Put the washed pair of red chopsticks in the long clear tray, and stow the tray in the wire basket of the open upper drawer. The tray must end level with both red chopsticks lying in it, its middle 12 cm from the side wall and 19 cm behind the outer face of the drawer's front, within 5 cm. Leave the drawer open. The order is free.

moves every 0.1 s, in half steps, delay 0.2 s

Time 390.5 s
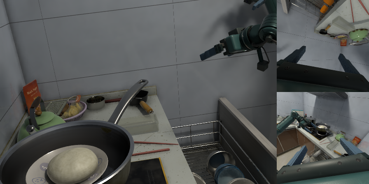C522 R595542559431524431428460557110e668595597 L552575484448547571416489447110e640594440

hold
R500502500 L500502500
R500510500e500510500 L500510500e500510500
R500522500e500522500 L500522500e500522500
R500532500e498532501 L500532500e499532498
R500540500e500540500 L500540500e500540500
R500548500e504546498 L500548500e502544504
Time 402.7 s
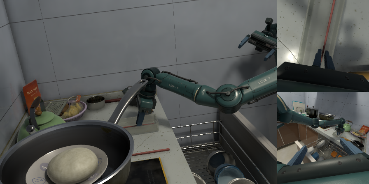C522 R609597560432524431428460557110e675653598 L481650515468595497489500599014e563612480

hold
L503488496
L508474489
L518456474
L527446458498500501505
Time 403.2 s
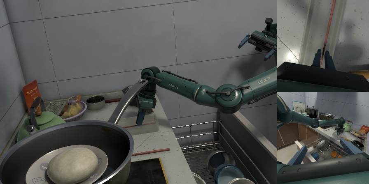C522 R609597560432524431428460557110e675653598 L482648515468595497489500599014e563612479

L533456439
L534478424500498500507
L532504412500498500500
L526522406e536498407
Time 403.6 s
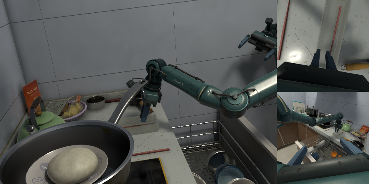C522 R609597560432524431428460557110e675653598 L488639502467594496489500599025e565612465

L522530403500498500500
L521530404
L518526408
L514522417500500500503
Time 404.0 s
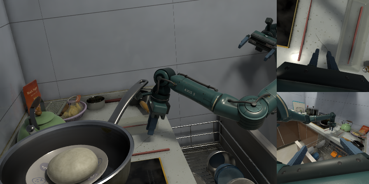C522 R609597560432524431428460557110e675653598 L493645482467594496488500599025e574610446

L510514440
L507508462
L502502483
hold
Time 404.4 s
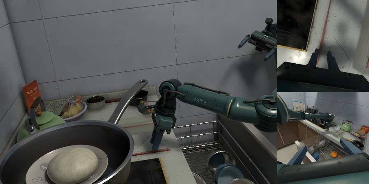C522 R609597560432524431428460557110e675653598 L496648468467594496488500599028e580605435

L500500500498500501500
hold
hold
hold
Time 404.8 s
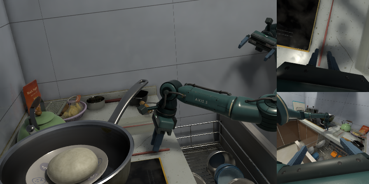C522 R609597560432524431428460557110e675653598 L496648468466594496488500599028e580605435

L501508497500500500492
L500516496
L500518496
L500516500e503496496
L500510500
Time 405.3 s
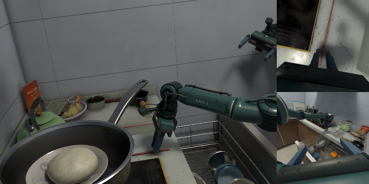C522 R609597560432524431428460557110e675653598 L496650467466594496488500599020e580605434

hold
L500502500502500499500
L500502500502500499480
hold
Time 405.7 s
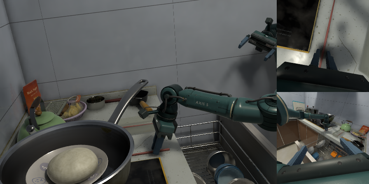C522 R610597560432524431428460557110e675653598 L496651467466594496488500599020e580604434

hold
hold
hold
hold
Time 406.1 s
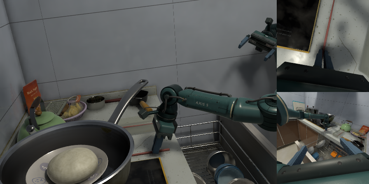C522 R609597560432524431428460557110e675653598 L496651467467594496488500599006e581604434

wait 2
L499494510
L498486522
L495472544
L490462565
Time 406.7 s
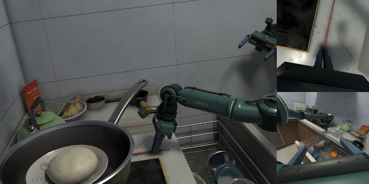C522 R609597560432524431428460557110e675653598 L496651468467594496488500599006e580605435

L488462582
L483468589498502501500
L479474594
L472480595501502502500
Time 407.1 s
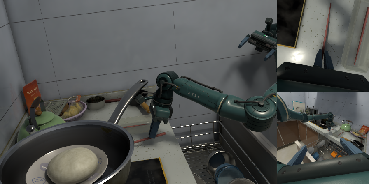C522 R609597560431524431428460557110e675653598 L493643486467594496488500599008e572611448

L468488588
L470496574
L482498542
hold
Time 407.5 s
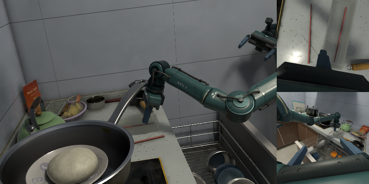C522 R609597560431524431428460557110e675653599 L487640505466594496489500599000e565611467

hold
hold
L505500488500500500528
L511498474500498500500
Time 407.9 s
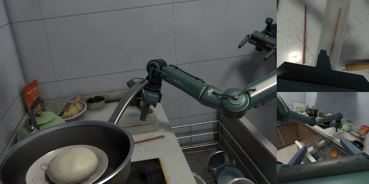C522 R609597560431524431428460557110e675653599 L486640506466594496489500599000e564611468

L517500452500490500500
L522504436500482500500
L522522436500480500500
L518540449499480498500
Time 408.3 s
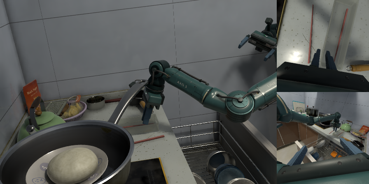C522 R609597560432524431428460557110e675653598 L490640497466594494482500598027e567612460

L512542468
L508530482500496500500
L504514491
hold
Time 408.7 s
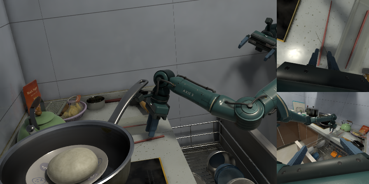C522 R609597560432524431428460557110e675653598 L492647489467594491474500596028e570614454

hold
L499510503500500500492
L499516503
L501518502
L501514502
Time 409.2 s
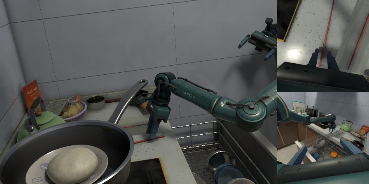C522 R609597560432524431428460557110e675653598 L493649489467594491473500596022e571615453

L500508500
hold
L500502500502500499480
hold
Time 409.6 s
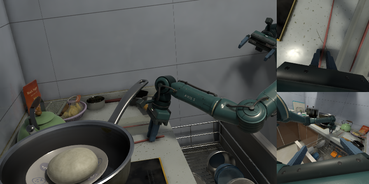C522 R609597560432524431428460557110e675653598 L493651489467594491473500596020e572616453

L498502501500500500500
hold
hold
hold
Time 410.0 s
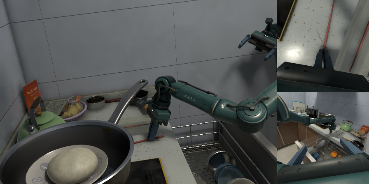C522 R609597560432524431428460557110e675653598 L493651489467594491473500596006e572616453

L497492504
L494480510
L490462519500504500500
L486448528500508500500
L481452540500514500500
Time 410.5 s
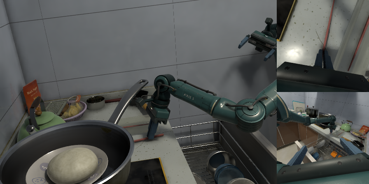C522 R609597560432524431428460557110e675653598 L492650490467594491473500596006e571615454

L477464549498518501500
L474482557498518501500
L474496560500514500500
L478504547
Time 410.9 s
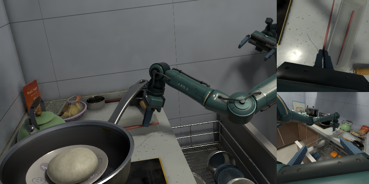C522 R609597560431524431428460557110e675653598 L487639500466594494484500599006e565611466

L487504530
L494502515
hold
hold
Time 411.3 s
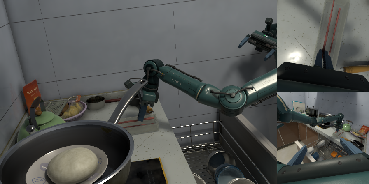C522 R609597560431524431428460557110e675653598 L484640508467594496489501599006e563611473

hold
L499508498
L497516499
L496530500501500502500
L496538500
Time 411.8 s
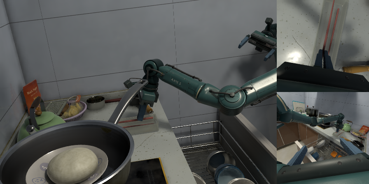C522 R609597560432524431428460557110e675653599 L483641508466594496489500599006e563611473

L498536501
L500526500
L500518500
L500510500500500500510
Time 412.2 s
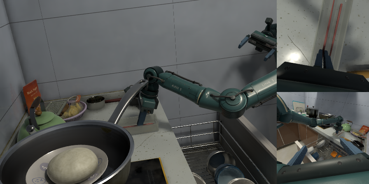C522 R609597560432524431428460557110e675653599 L483648509466594496489500599006e564614473

L500504500500500500508
hold
hold
hold
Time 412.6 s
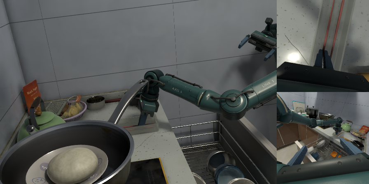C522 R609597560432524431428460557110e675653599 L483650509465594496489500599006e564615473

hold
hold
hold
L497490499
L493476499500500500521
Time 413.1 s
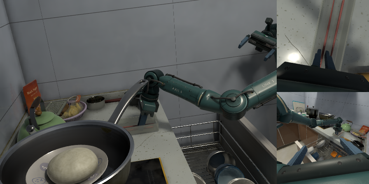C522 R609597560432524431428460557110e675653598 L483650508465594496489500599014e564615473

L481460499499500503500
L471452498499500507533
L470462498499500507500
L471480502499502507531
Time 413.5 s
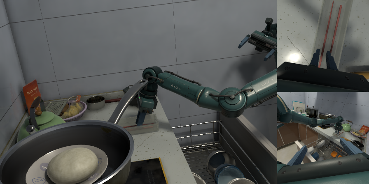C522 R609597560432524431428460557110e675653598 L480644508464593496489500599031e563610475

L472492504498502505500
L474496503498500505528
L474498503498498505500
L472500504498500505525
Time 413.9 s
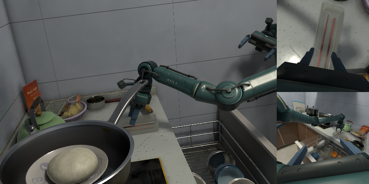C522 R609597560432524431428460557110e675653598 L474640508460592496489500599067e561607480

L472500504500500504500
L474500503500500504519
L476500502500500504500
L481500503500500504500
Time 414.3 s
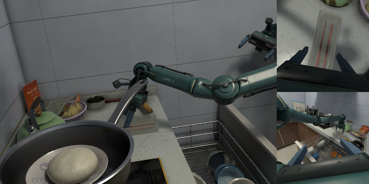C522 R609597560431524431428460557110e675653598 L468640509457590495489500599096e560604484

L489500501
hold
hold
hold
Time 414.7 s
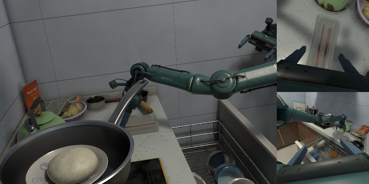C522 R609597560432524431428460557110e675653598 L464640509455589495489500599108e559601488

L499510498
L498520496501500502496
L499532498
L501536497500498500495
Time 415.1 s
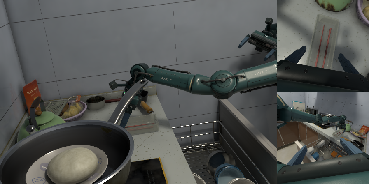C522 R609597560432524431428460557110e675653599 L464642509454589495489500599107e560602487

L502534499
L500524500
L500514500
hold
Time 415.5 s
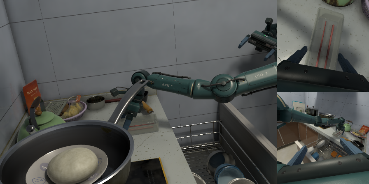C522 R609597560432524431428460557110e675653599 L464648508454589495488500599102e560605487

hold
L500500500500500500468
hold
hold
hold
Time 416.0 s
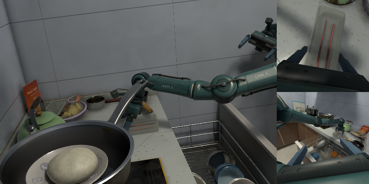C522 R609597560432524431428460557110e675653599 L464649508454589495488500599096e560606487

hold
hold
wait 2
L503488501
L508476502
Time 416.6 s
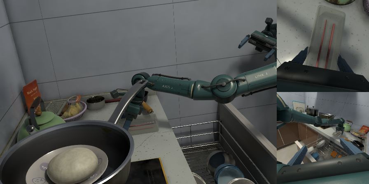C522 R609597560432524431428460557110e675653598 L464649508454589495488500599085e560606487

L518458508
L532446512e503504464
L552448515
L574464519500500500500
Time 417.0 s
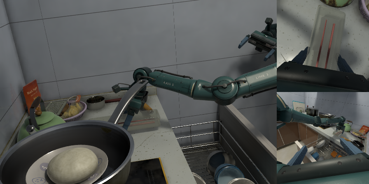C522 R609597560432524431428460557110e675653599 L468641510454589495488500599085e561606483

L591480525
L602492528
L608498530499500498500
L610498531
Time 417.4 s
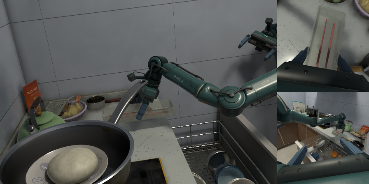C522 R609597560432524431428460557110e675653599 L487636516453588495488499599085e564613471

L608498530
L608498530499500498500
L606498531e510514490
L606500535e501494490
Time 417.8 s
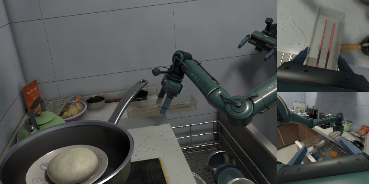C522 R609597560432524431428460557110e675653599 L510635522454588495489500599085e568619466

L604502543e492480498
L600504553500502500500e485478515
L588508566e480480543
L578512580e476478564
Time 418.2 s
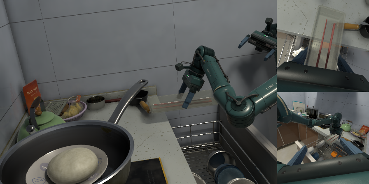C522 R609597560432524431428460557110e675653598 L532636532453588495489500599085e567616466

L561514594501500497500e476474581
L544518601e479470591
L528520605e485466593
L518522604500502500500e491462592
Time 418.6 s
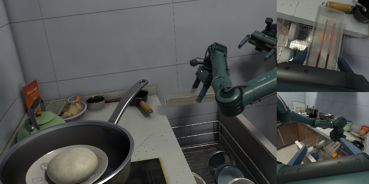C522 R609597560432524431428460557110e675653599 L545638548454589495489500599085e563613477

L511518594e496460584
L507516579e503474567
L502510554e506490549
L502506533e505498527
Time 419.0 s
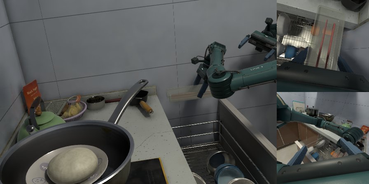C522 R609597560431524431428460557110e675653598 L548644570453588494489501599085e561604500

L501504515
hold
hold
hold
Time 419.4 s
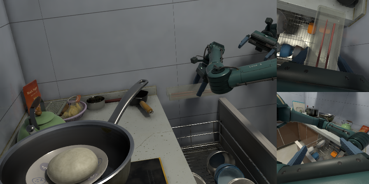C522 R609597560432524431428460557110e675653598 L549645575453588495490500599085e562603504

L500508500499500498500
L500518500501500497500
L498538501
L498556501
L501576502
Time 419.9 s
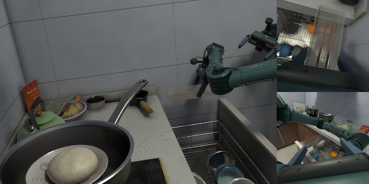C522 R609597560432524431428460557110e675653598 L549647575454589495490500599085e563606504

L501590502
L496598502499500498500e513538499
L494598501e513532502
L493600499
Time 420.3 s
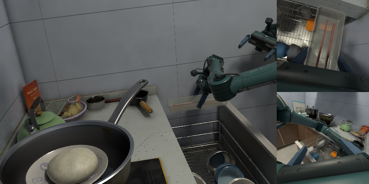C522 R609597560432524431428460557110e675653598 L549665575454589495490500599085e565614504

L491600500503500501500
L494600501
L498600501
L501600502500498500500e528536521
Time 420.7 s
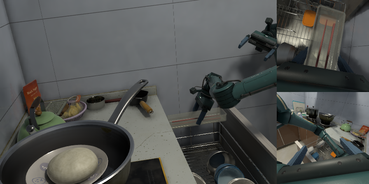C522 R609597560432524431428460557110e675653599 L547684575455589495490500599085e568620504

L500602500e531534524
L501598502e535536526
L503596501e540536528
L503582501502500499500
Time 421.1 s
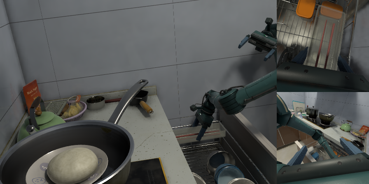C522 R609597560431524431428460557110e675653599 L546709574455589494489501599085e577631510

L503566501
L500548496
L499538494
L501512502
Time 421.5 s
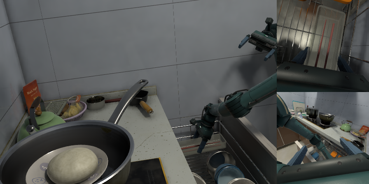C522 R610597560432524431428460557110e675653598 L547725574459591497490499599085e584636515

hold
hold
hold
hold
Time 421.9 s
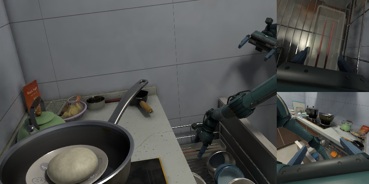C522 R609597560432524431428460557110e675653599 L547728574455589495490500599085e586637516

L497502504
L497508504
L499510503
L500510500
L500510500
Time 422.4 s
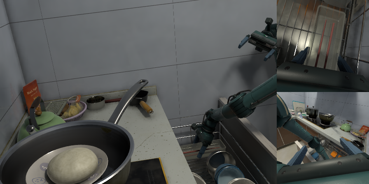C522 R609597560432524431428460557110e675653598 L546729575455589495489500599085e587638518

L502512499499500498500
L500500500500500500500
L502500499499500498500
L499500498
